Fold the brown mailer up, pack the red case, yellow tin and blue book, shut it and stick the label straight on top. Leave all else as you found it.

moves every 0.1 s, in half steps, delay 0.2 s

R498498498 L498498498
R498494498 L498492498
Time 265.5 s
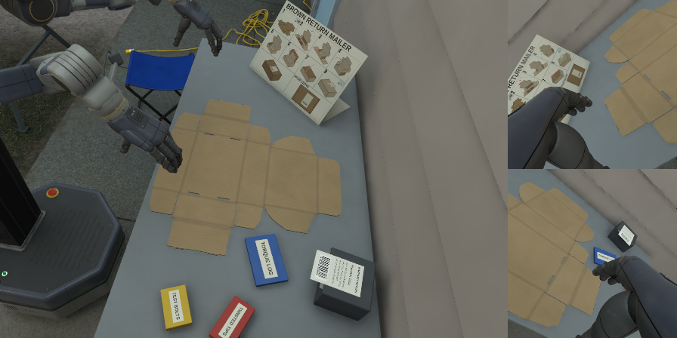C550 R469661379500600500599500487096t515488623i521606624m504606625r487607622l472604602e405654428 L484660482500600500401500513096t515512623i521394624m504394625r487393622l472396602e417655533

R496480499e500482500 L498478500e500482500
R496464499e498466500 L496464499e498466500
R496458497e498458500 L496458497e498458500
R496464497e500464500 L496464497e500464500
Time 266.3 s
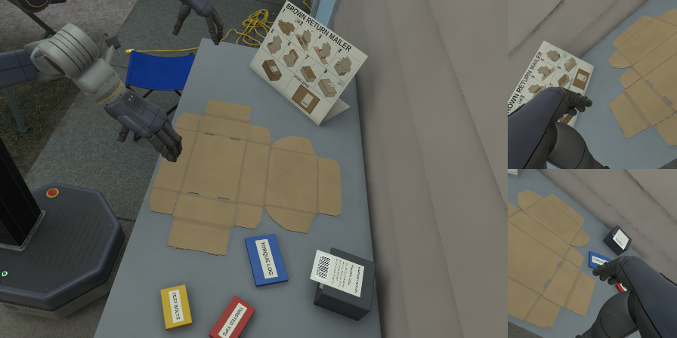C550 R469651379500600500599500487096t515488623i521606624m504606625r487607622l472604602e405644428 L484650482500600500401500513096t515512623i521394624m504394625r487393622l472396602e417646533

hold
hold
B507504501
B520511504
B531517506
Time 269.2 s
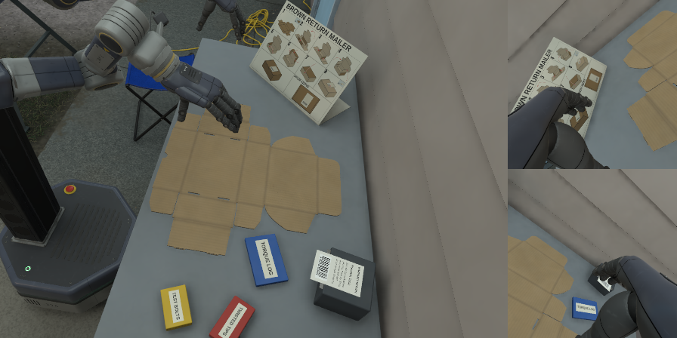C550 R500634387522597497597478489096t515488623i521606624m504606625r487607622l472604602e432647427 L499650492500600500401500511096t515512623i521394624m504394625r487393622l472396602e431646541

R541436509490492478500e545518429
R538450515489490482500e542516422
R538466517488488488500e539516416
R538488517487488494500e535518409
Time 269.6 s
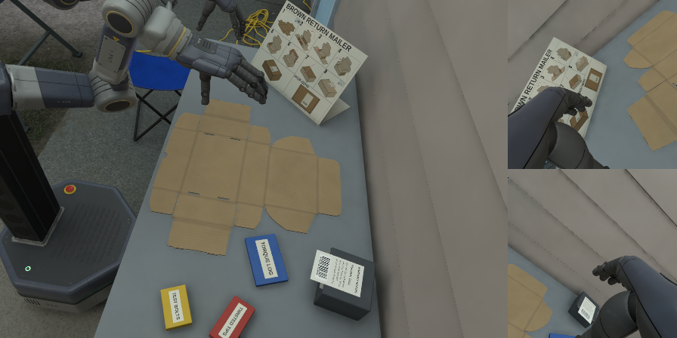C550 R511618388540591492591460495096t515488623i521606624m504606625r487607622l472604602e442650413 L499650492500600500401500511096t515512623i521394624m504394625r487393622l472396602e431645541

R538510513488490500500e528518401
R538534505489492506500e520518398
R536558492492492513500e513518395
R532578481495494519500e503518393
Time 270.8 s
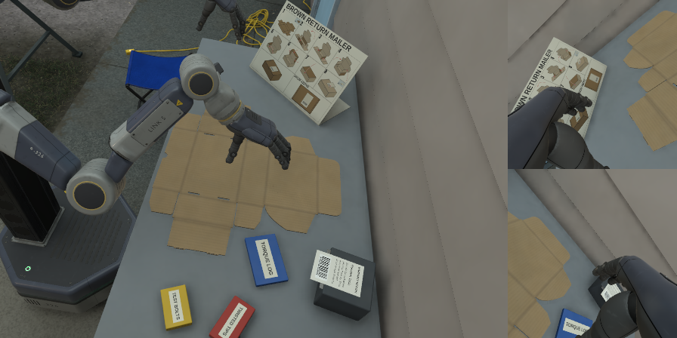C550 R526658377508598484600493506096t515488623i521606624m504606625r487607622l472604602e446659351 L499650492500600500401500511096t515512623i521394624m504394625r487393622l472396602e431646541

R468580452510514524500e473504457
R469566460509512520500e476502463
R473552469505512515500e480502474
R480536478504508511500e487500483
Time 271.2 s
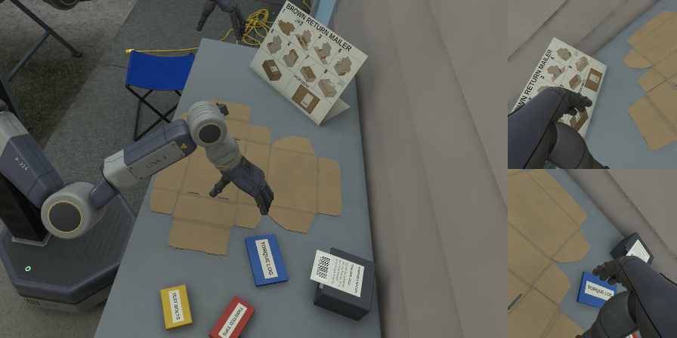C550 R519679366485599492599514495096t515488623i521606624m504606625r487607622l472604602e439661339 L499650491500600500401500511096t515512623i521394624m504394625r487393622l472396602e431646541

R486522485503504507500e494500491
R491508492501502504500
hold
hold
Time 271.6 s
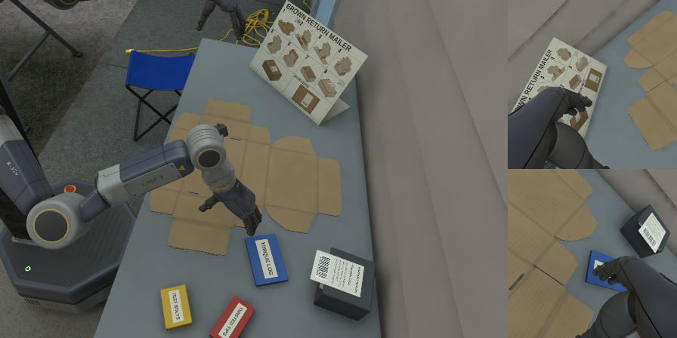C550 R514688361476597497597523490096t515488623i521606624m504606625r487607622l472604602e435662335 L499650491500600500401500511096t515512623i521394624m504394625r487393622l472396602e431645541

hold
hold
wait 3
Rt500505501i500495501m500495500r500495500l500497502 L508514489502500502500t500496501i500505501m500505500r500505500l500503502
R496498499 L523532476503500507500
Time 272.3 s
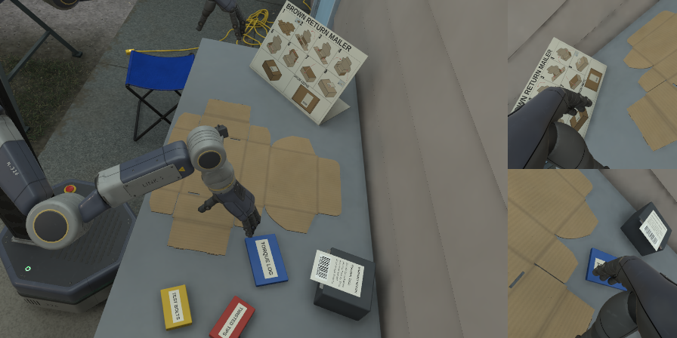C550 R514688360475597497596524490096t515488623i521606624m504606625r487607622l472604602e435662335 L499650491500600500401500511096t515512623i521394624m504394625r487393622l472396602e431645541

Ri500494501m500495500r500495500l500497502 L535550464503500509500i500506501m500505500r500505500l500503502
Rt500505500i500495500m500495500r500495500l500496502 L542560457502500511500t500494500i500505500m500505500r500505500l500504502
Rt500504501i500498500m500499500 L547566454504500511500t500495501i500502500m500501500
R498498500t500515502i500494501m500496500r500497500 L547568454504500511500t500484502i500507501m500504500r500503500e544506461
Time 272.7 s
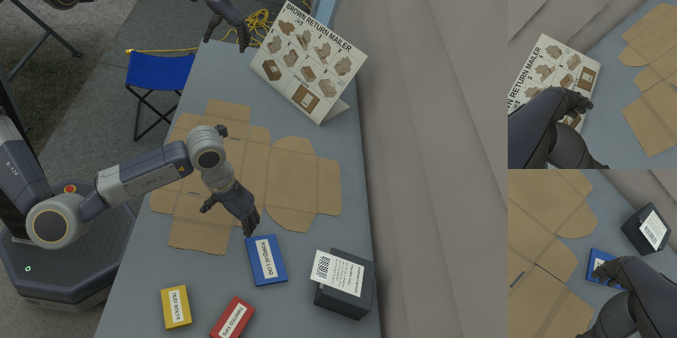C550 R514688360475597497596524490092t515493624i521599625m504601625r488601622l472601604e435662335 L505658486494600502401494511093t515508624i521401625m504399625r488399622l472399604e436647538

Rt500505501i500498500m500499500 L547568452504500511500t500496501i500502500m500502500e544504459
Rt500512501i500493501m500496500 L547568452504500511500t500487501i500507501m500505500
Rt500493498i500502499m500499500 L547566454504500511500t500506498i500497499m500501500
Rt500493499 L545564455504500509500
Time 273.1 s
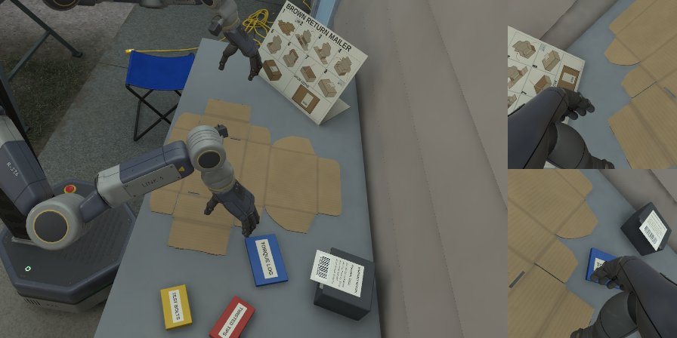C550 R514688360475597497596524490078t515503626i521594626m504598625r488598622l472598606e435662335 L515674476485599505402484511077t515497626i521406626m504403625r488402622l472402606e445648530

L537552464503500507500t500509499
Ri500502500 L525538474501500504500m500499500
L513520486502500502500
hold
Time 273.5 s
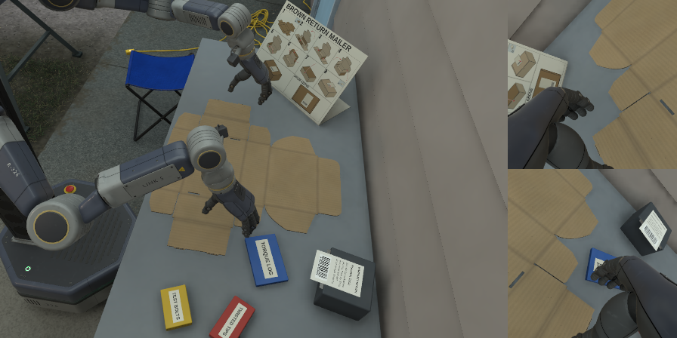C550 R514688360475597497596524490084t515497625i521596625m504597625r488598622l472598606e435662335 L525686467477597507403476511084t515502624i521403625m504404625r488402622l472402606e454650519

hold
hold
hold
hold
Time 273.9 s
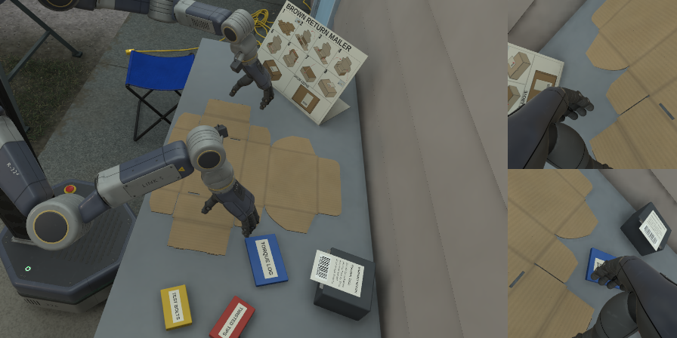C550 R514688360475597497596524490085t515497625i521597625m504597625r488598622l472598606e435662335 L526688466476597508404476510085t515503625i521403625m504403625r488402622l472402606e455650516

hold
L496496499
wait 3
R491516503 L494518499
R487536504 L488536498e491516503
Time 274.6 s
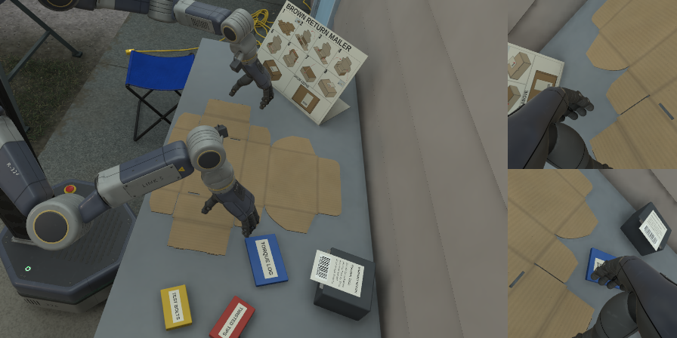C550 R514688360475597497596524490085t515497625i521597625m504597625r488598622l472598606e435662335 L525688466477597508404476510085t515503625i521403625m504403625r488402622l472402606e455650516

R485546503 L484546497e487520504
R487544504 L486544498e487522502
R489536504500502498500 L488536498
R491528503 L492528499
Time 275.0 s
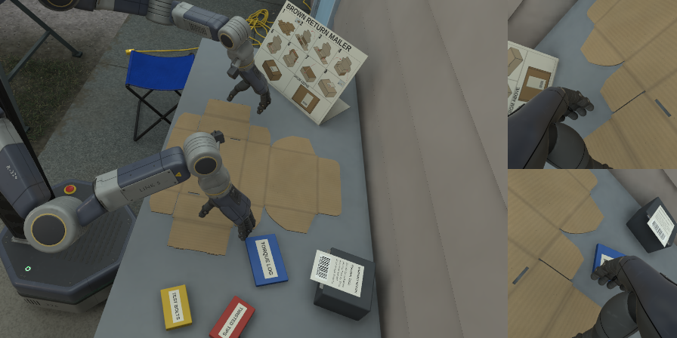C550 R513693361475597497596524490085t515497625i521597625m504597625r488598622l472598606e432666335 L524693466477597508404476510085t515503625i521403625m504403625r488402622l472402605e453653517

R493522503 L494522499
R495518503 L494520499
R497512504
L498502500
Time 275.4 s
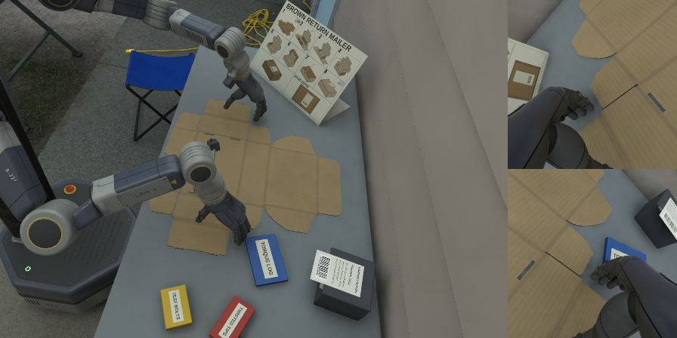C550 R511701362476597498596524489085t515497625i521597625m504597625r488598622l472598606e429670336 L522702465477597508404476510085t515503625i521403625m504403625r488402622l472402605e451657517

R498500500
hold
R498500502 L496500497
R492500509 L492500490
R489502516 L484502485
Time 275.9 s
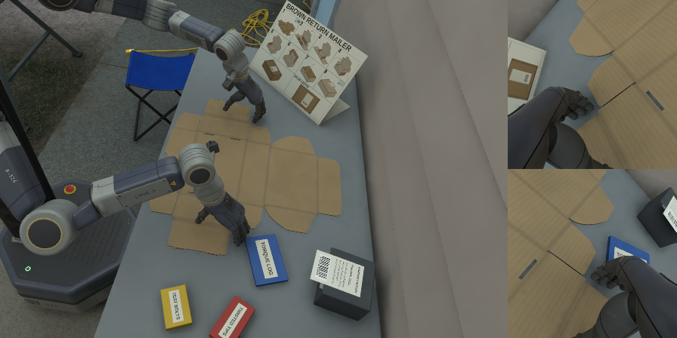C550 R511703362476597498597524489085t515497625i521596626m504597625r488598622l472598606e429671336 L522703465477597508403476510085t515503625i521403625m504403625r488402622l472402605e451658517

R483502517 L475502490
R476502512500498502500 L468502496i501500501
R472502507502496502500i501499500 L467502502500498502500i501501501
R473502505 L469502505i501503501
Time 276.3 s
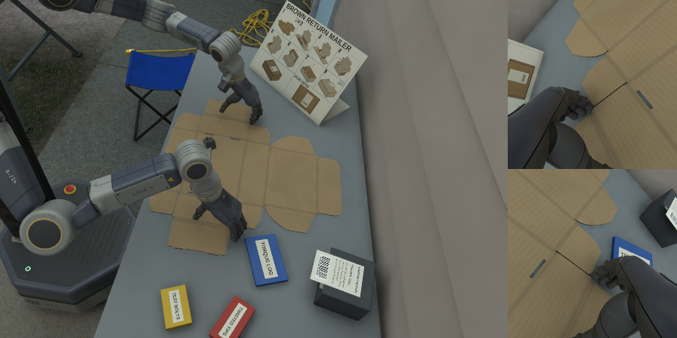C550 R508703365476597498597523489086t515497625i521598625m504597625r488598622l472598606e428672337 L519703463477597508403477510085t515503625i521402625m504403625r488402622l472402606e450659517

R473502505500496502500i501497500 L469502503500498502500e488504512
R473502505 L471502503i501504501
R473502505i501497501e487504494 L471502503502498502500i501504501
R473502505 L469502505
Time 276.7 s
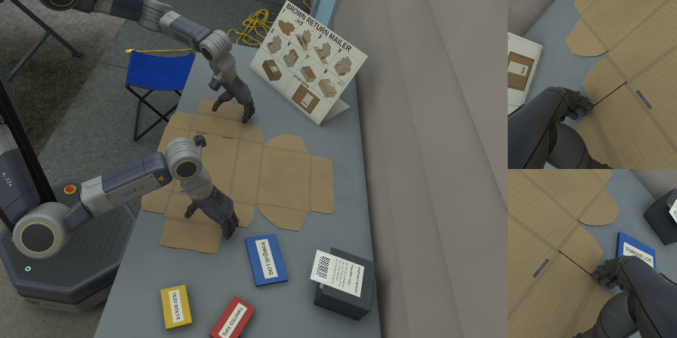C550 R503703366476597497597523491086t515497625i520598625m504597625r488598622l472598606e425674336 L512703463477597507403477509086t515503625i521402625m504403625r488402622l472402605e447661520

R473502503502498502500 L469502503
R473502505 L471502503500500502500i501503500
R473502505500498502500i502497501 L471502503
R473502503i502497501 L469502503500500502500i501503500
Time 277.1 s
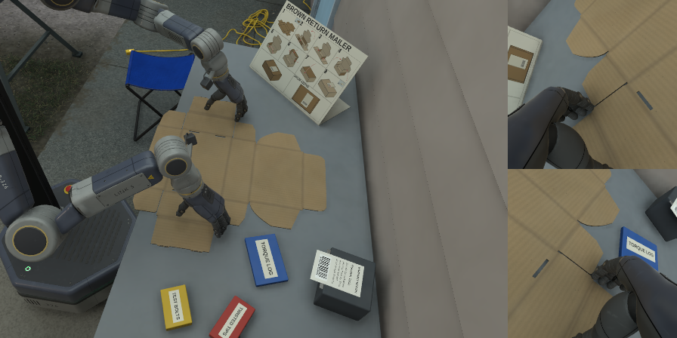C550 R498703367476597497597523492086t515497625i520598625m504597625r488598622l472598606e421676335 L507703464477597507403477508085t515503625i521403626m504403625r488402622l472402606e444662522

R473502503 L469502503
R473502503 L469502503
R473502505i501497500 L471502503i501501501
R473502505 L471502503
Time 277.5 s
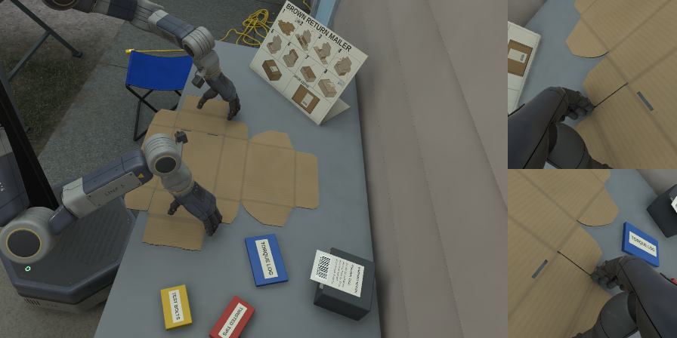C550 R493703367477597497597523492085t515497625i521597626m504597625r488598622l472598606e417679335 L501703465477597507403477507084t515503625i521404625m504403625r488402622l472402606e440665524

R473504503 L471502503e490500510
R473502503 L469502501
R473502503 L469502503i501503500
R473502503 L469502503i501503500
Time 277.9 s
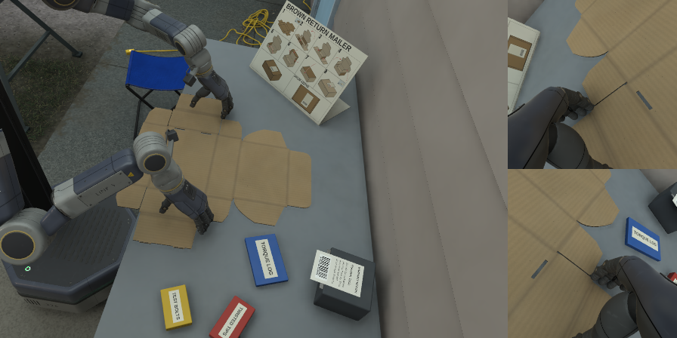C550 R487703368477597497597523492085t515497625i521596625m504597625r488598622l472598606e414681335 L495703466478597507403477507085t515503625i521402626m504403625r488402622l472402605e437666526

R471502505 L469502503
R471502503e484506497 L471502501
R481502503 L480502500
Ri501499501
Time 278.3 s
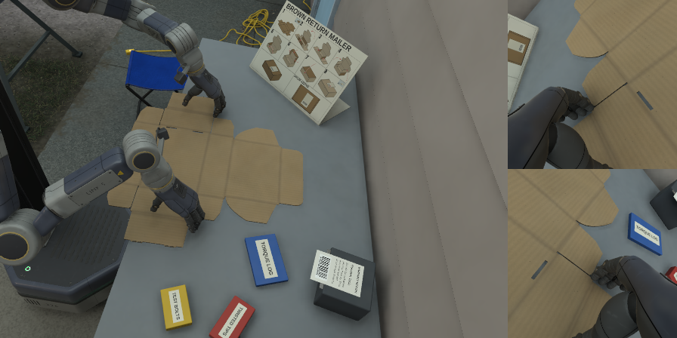C550 R482703368476597497597523492085t515497625i521596625m504597625r488598622l472598606e410683336 L489703466477597507403477507085t515503625i521404625m504403625r488402622l472402605e433667528

hold
Li502502500
R498500500t500495499i502504500m500505500r500505500l500503498 L498500500t500505500i502497501m500495500r500496500l500497499
R500482500t500491498i502510498m500510500r500507500l500506497 L500486500t500509498i502493500m500491500r500493500l500494497
R502462502i502511498m500509500r500507500 L502468498i502492499m500491500
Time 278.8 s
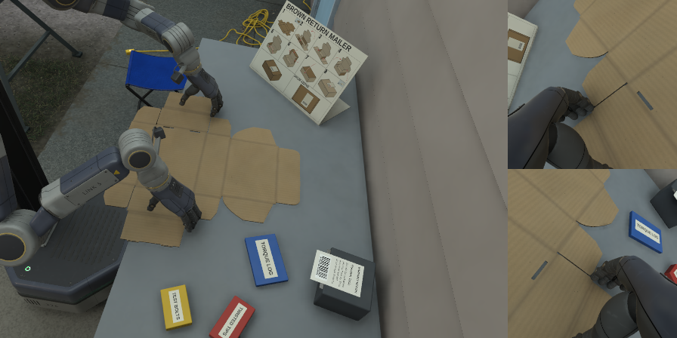C550 R481703369476597497597523492085t515497625i521596626m504597625r488598622l472598605e409684335 L488703466477597507403477507085t515503625i521404625m504403625r488402622l472402605e432668528

R501458506500494498500t500495499i502509497r500505500l500504498 L504462499i502492497r500495500
R494466513501486496500 L506464499496500499500i501494498r500497500
R484482523499478494500i499500500 L512472502488500500500i499495498
R478494535499472492500 L516482503484498501500i499497499
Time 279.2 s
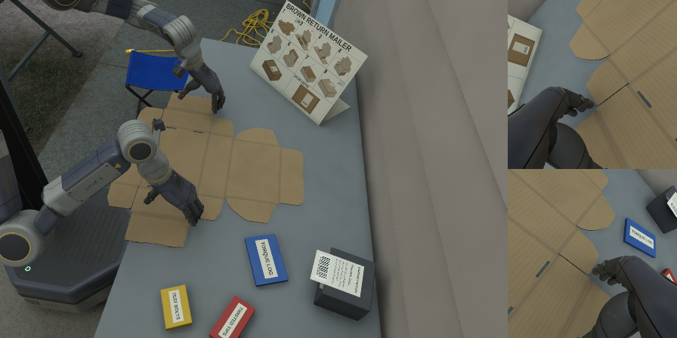C550 R481696370477597496597523495096t515488623i523607624m504606625r487606622l472604602e412681334 L489697466477597507403476508096t515512623i523398625m504394625r488394622l472396603e435666528

R475498540499468492500i498498501 L522490504478498500500i499500500e487506506
R473500540497466491500 L526492503474498499500
R473500540498466489500e480508500 L528490505472498499500
R472500542500466490500e478508500 L528492503469498501500
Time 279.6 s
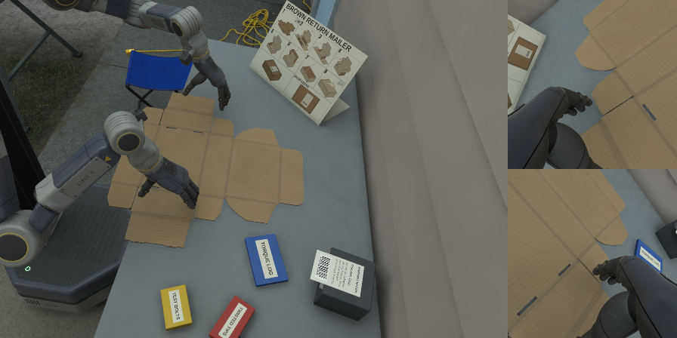C550 R477695377484598491597517516096t515488623i521607624m504606625r487607622l472605602e411683335 L493694466476597493403477510096t515512623i522394624m504394625r488393622l472396602e433666529

R472500542500464490500e479508502 L528492503469496501500
R473502540500466490500e481510503 L528492503472496499500
R473500540500466490500 L528492503472498499500
R471500539500466490500 L528492503472498499500
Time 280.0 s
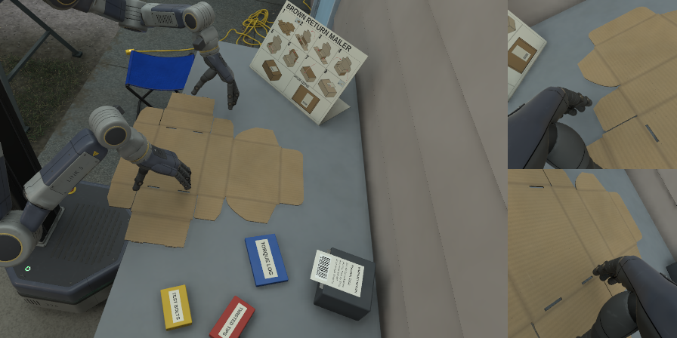C550 R472695385494599487592511538096t515488623i521606624m504606625r487607622l472605602e406684335 L499692466476593473403479513096t515512623i521394624m504394625r488393622l472396602e429670529

R471500539499466492500 L528492503472498499500
R473500538497466491500 L526494501471498501500
R473500540500464490500 L526494501471498501500
R471502539500464490500 L528494503472496499500
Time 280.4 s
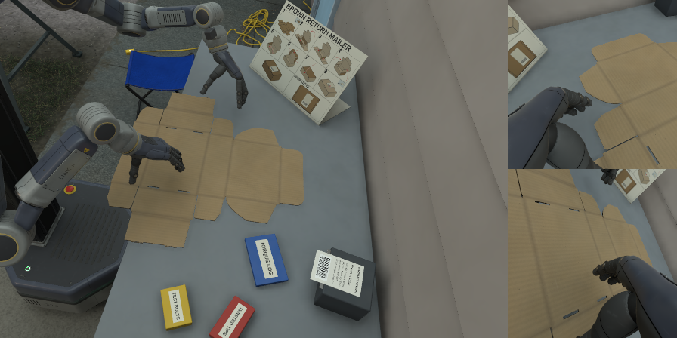C550 R466695395506599486577504563096t515488623i521606624m504606625r487607622l472605602e402686336 L506690466477584451403482516096t515512623i521394624m504394625r488393622l472396602e428673527

R471502537500466490500 L526494501470496499500
R473500538500466490500 L526494501469498501500
R473500540500466490500 L528494501472498499500
R473500540500466490500 L526494501472496499500
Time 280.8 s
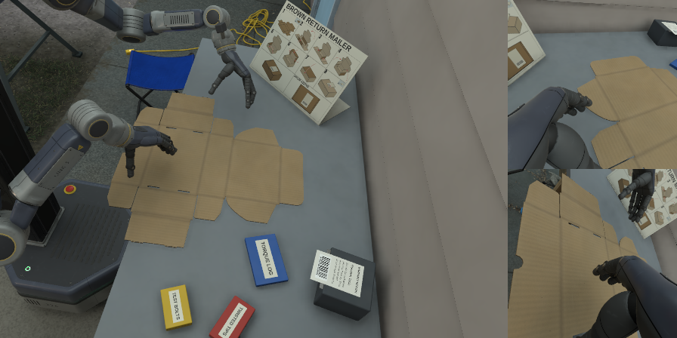C550 R461696403517598488558500582096t515488623i521606624m504606625r487607622l472605602e400688336 L513688465477571433403486518096t515512623i521394624m504394625r488393622l472396602e427676524

R473502538497466491500 L526494501471496501500
R473502536497466491500 L526494501471498501500e514500488
R471500537500466490500 L527494499472498499500e517498487
R474502534500468490500 L528494501472496499500e517500483
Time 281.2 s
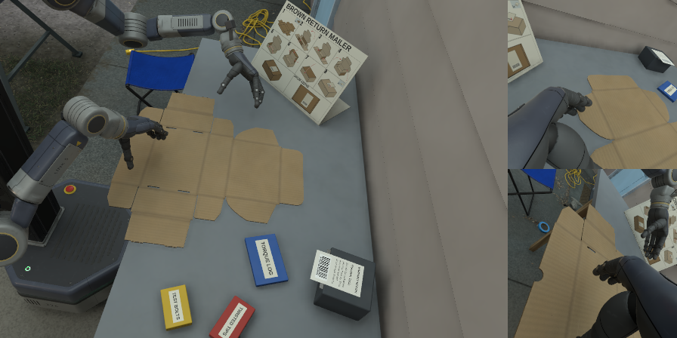C550 R455696412527596493534498594096t515488623i521606624m504606625r487607622l472605602e400687336 L519687465478554419402489519096t515512623i521394624m504394625r488393622l472396602e429678520

R479510527499476494500 L527496499471498501500
R487520518501484496500 L527496499471498501500
R492530509 L527494499472496499500
R498536502500498498500 L527494499472496499500
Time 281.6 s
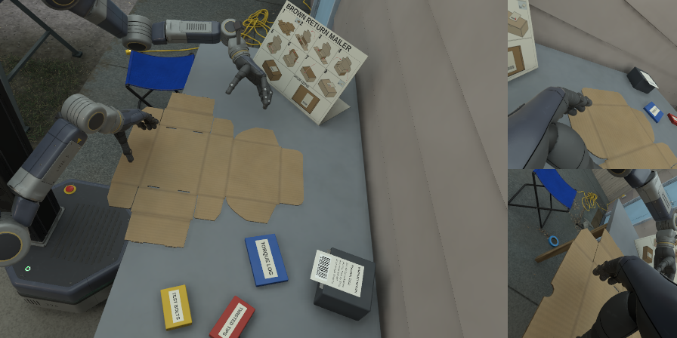C550 R451697419533594498514497599096t515488623i521606624m504606625r487607622l472605602e401686335 L526685465479535409402493520096t515512623i521394624m504394625r488393622l472396602e433678517

R498534500500498500500 L525496496471498501500
R498526498 L523500496476498500500
R498514498 L513500498486498500500
hold
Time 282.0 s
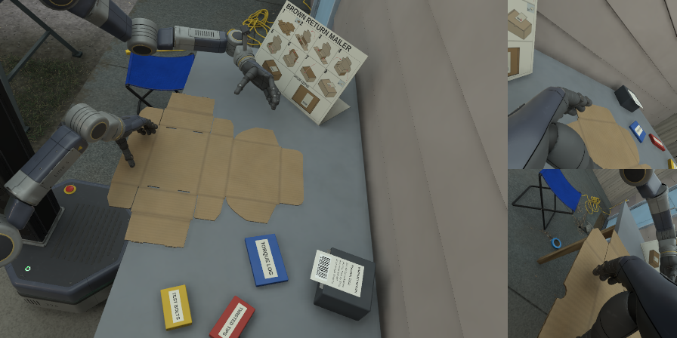C550 R451705420534594499511497599096t515488623i521606624m504606625r487607622l472605602e397687334 L532684464481515403402497519096t515512623i521394624m504394625r488393622l472396602e438677511

R498500500
hold
L498500500
hold
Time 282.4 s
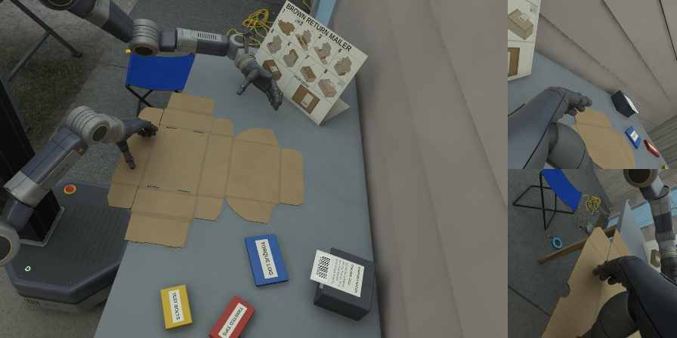C550 R451706420534594499511497599096t515488623i521606624m504606625r487607622l472605602e396686333 L533683464482511402402498518096t515512623i521394624m504394625r488393622l472396602e440677510

hold
R500502498
Rt501500500
hold
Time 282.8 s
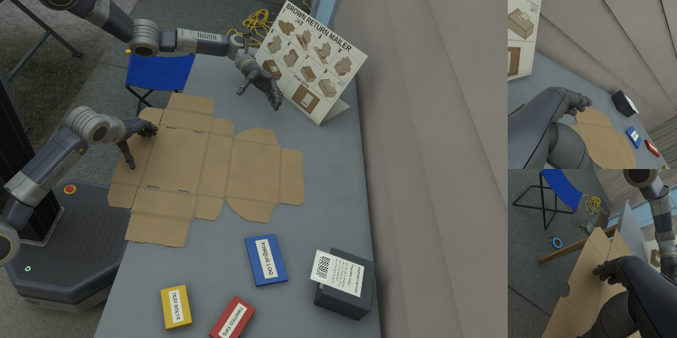C550 R451706420534594499511497599096t515488623i521606624m504606625r487607622l472605602e396686334 L533684464482511402402498518096t515512623i521394624m504394625r488393622l472396602e440677510

R498500500
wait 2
R498502500t500501500 L498502498
R500510500 L501518494498500500500
R502520498 L502534490494500501500
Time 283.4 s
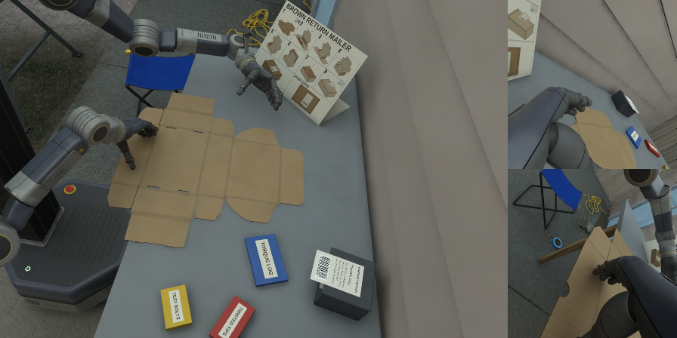C550 R451706420534594499511497599096t515487623i521606624m504606625r487607622l472605602e396686333 L533684464482511402402498518096t515512623i521394624m504394625r488393622l472396602e440677510

R507526497 L500540488
R509524497 L499536486
R507514497t500502500 L497520473
R502506498t500501500 L496506457
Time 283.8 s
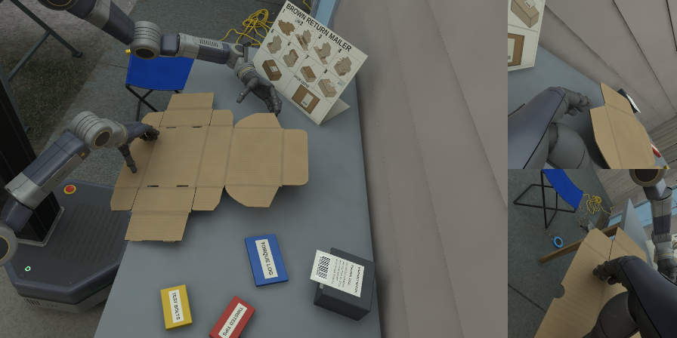C550 R452710420534594499511497599096t516488623i521606624m504607625r487607622l472605602e395686333 L534691462482508402402498518096t515512623i521394624m504394625r488393622l472396602e442677507

Rt500499500 L493500438e488518486
L492500430e487518483
Rm499499500 L492498432e489516480
L493496438e493512481
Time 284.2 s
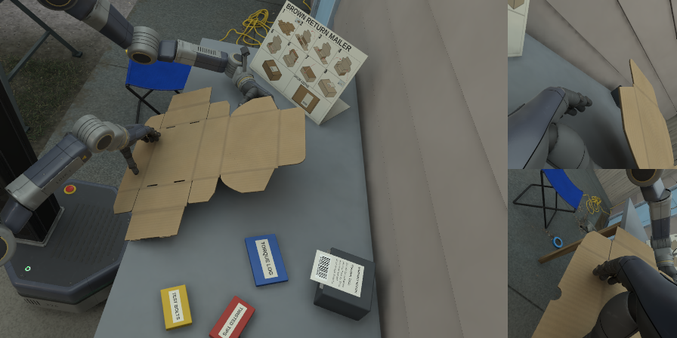C550 R452711420534594500511496599096t515488623i521606624m505607625r487607622l472605602e394686332 L533693452481509402402498518096t515512623i521394624m504394625r488393622l472396602e440679504

L494496454
R500498500 L495492469
R496478499m498499501 L496486479
R494456501 L497482483
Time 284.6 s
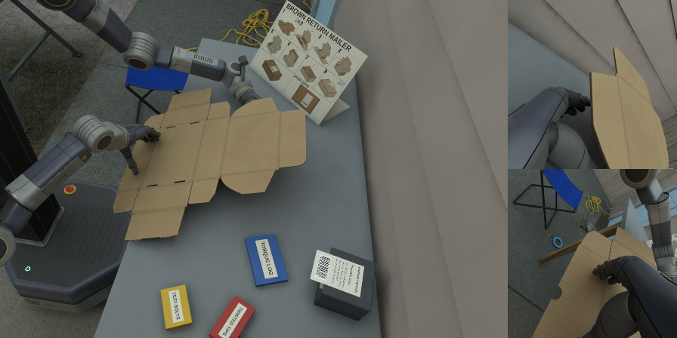C550 R452711420534594500511496599096t515487623i521606624m505607625r487607622l472605602e394686332 L532692441481509402402498518096t515512623i521394624m504394625r488393622l472396602e439682500

R493448503m500500501 L498486489
R500454500501500504500m501500500
R521468498500500514500
R541480497500500522500
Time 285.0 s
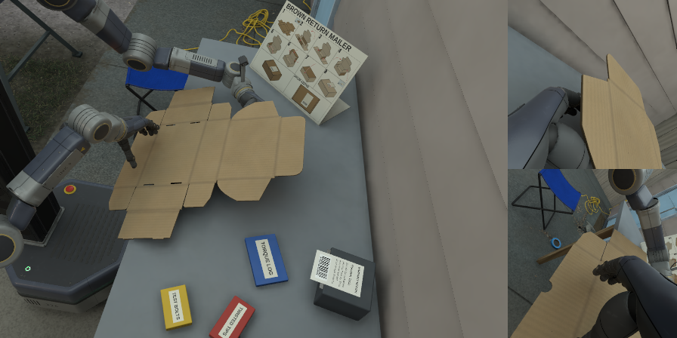C550 R452703420533594500511496599096t515487623i521606624m503606626r487607622l472605602e398686334 L532690437482509402402498518096t515512623i521394624m504394625r488393622l472396602e438683499

R558486496501500529500
R566488494500500533500
R560488496501500529500
R547492498502500523500
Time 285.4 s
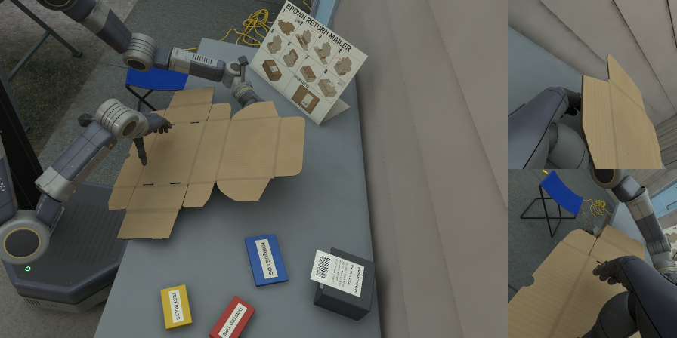C550 R461699419516599500511498599096t515487623i521606624m504606626r487607622l472605602e412682335 L532690437482509402402498518096t515512623i521394624m504394625r488393622l472396602e438683499

R529506497501500514500 Lt500500499
R515518497501500506500
R506526499 Lt501499499
R502528500 Lt501498500
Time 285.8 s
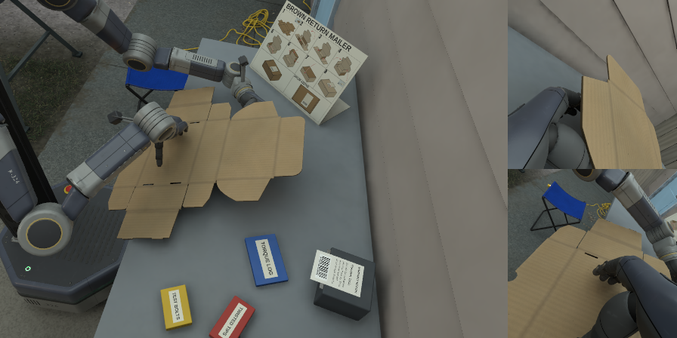C550 R470699418500600501511499599096t515487623i521606624m504606626r487607622l472605602e424676337 L532690437482509402402498518096t515512622i521394624m504394625r488393622l472396602e438683499

R500528498 Lt502497501
R500532498
R500536498 Lt504499501
R498538498 Lt506500501
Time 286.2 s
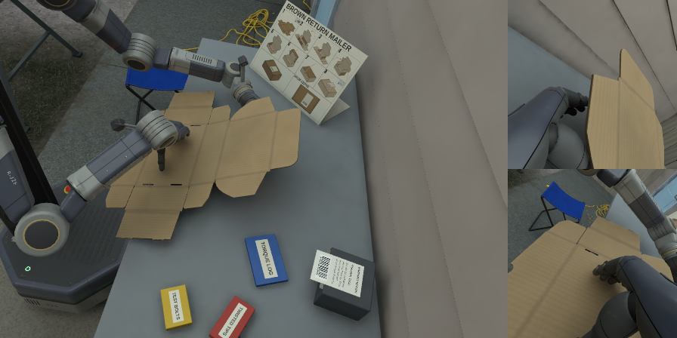C550 R471703419501600503511497599096t515487623i521606624m504606625r488607621l472605602e422678338 L532690437482509402402498518096t512509622i521394624m504394625r488393622l472396602e438683499

hold
R496524499 Lt507501500
hold
Rt500502501m501500502
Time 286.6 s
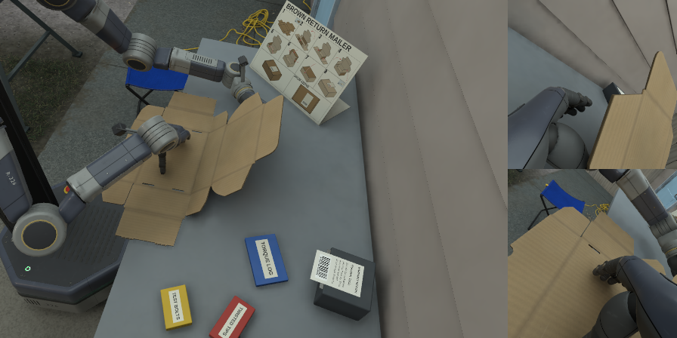C550 R472706419501600503512497599096t515487622i521606624m504606624r488607622l472605602e420679339 L532690437482508402402498518096t514507624i521394624m504394625r488393622l472396602e438683499

Lt505502500
Rt501502501
Rm501500502
hold
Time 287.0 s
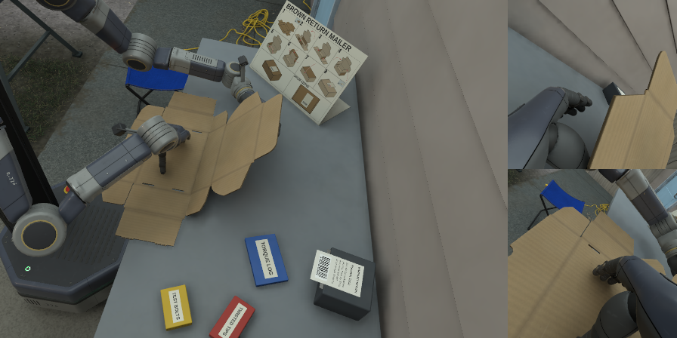C550 R472706419501600503512497599096t515487623i521606624m504607625r488607622l472605602e420679339 L532690437482509402402498518096t516507624i521394624m504394625r488393622l472396602e438683499

hold
hold
Lt503501500
Rt501502500 Lt503502499
hold
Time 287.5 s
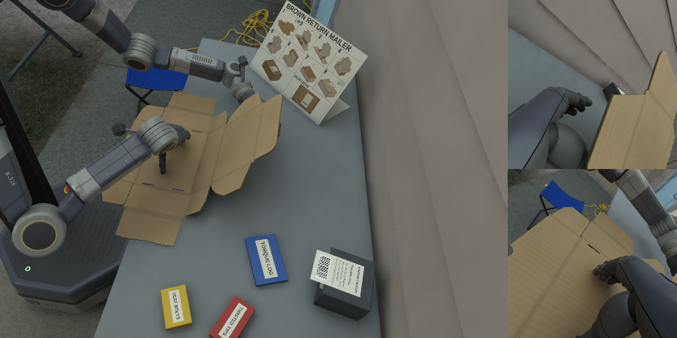C550 R472706418501600503512497599096t515487623i521606624m504607625r488607622l472605602e420680339 L532690437482509402402498518096t517506624i521394624m504394625r488393622l472396602e438683499

Lt502502499
Lt504503499
Lt502503500
hold
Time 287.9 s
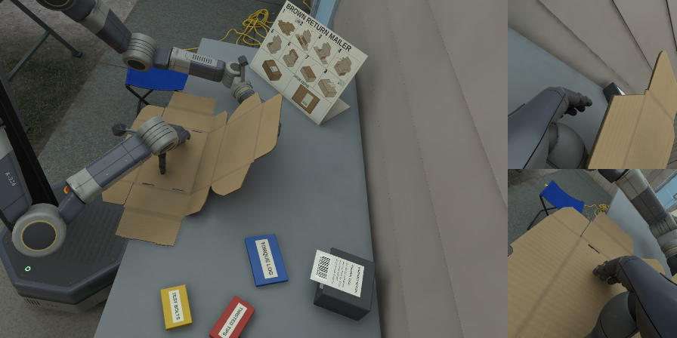C550 R472706418501600503512497599096t515487622i521606624m504607625r488607622l472605602e420680339 L532690437482509402402498518096t517506624i521394624m504394625r488393622l472396602e438683499

Rt501503501m501499501 Lt501502500
Rt502504501
Rt502505501 Lt501502499
R494518499494500501500 L496500499500500498500t499493502i500504501m500504500r500504500l500503502
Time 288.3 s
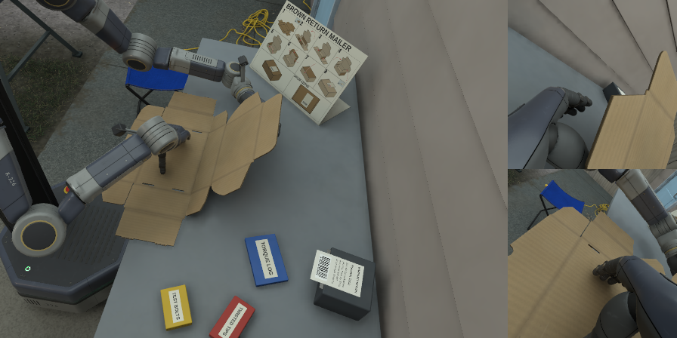C550 R472706418501600503512497599096t515487622i521606624m504607625r488607622l472605602e420680339 L532690437482509402402498518096t517506624i521394624m504394625r488393622l472396602e438683499

R492518501492500488500e489504494 L481502495505504495500t499485501i500512501m500512500r500512500l501509505
R487518502493500472500m501497501 L465502492508508491500t498486500i500513501m500512500r500512500
R486518501492500464500m500497502 L460496495508506491500t500493499i500512500m500512500r500512500l500509504
R486518501494500464500 L461490501507502493500t500495499i500512500m500512500r500512500l500508503
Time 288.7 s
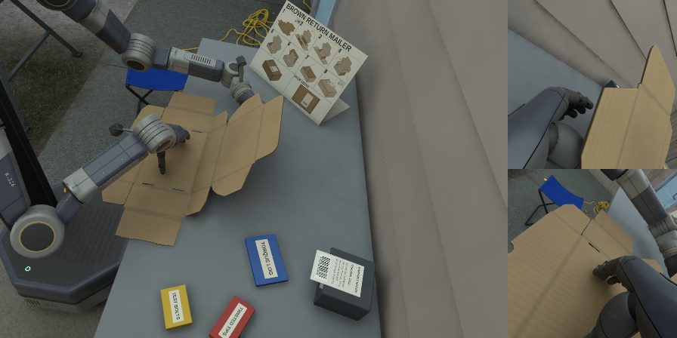C550 R472706418506600502512498599096t515489623i521606624m505608625r488607622l472605602e419680338 L530690436481510402402500520085t515499625i521399625m504398625r488398622l472399604e437683499

R487516502496500465500m500496501 L460486505507500495500t500497500i500512500m500512500r500512500l500508502
R489516502496500463500t504503501m501496501 L459488505507498495500t500496500i500511500m500512500r500512500l500508501
R490516500496500463500 L457492504507498493500t501492499i500502500m500501500r500505500l500506500e458520509
R490516500496500463500i502498501m500500499e428522503 L457496504508498491500t502480496i499507499m500503499r500503500l500505500e456518506
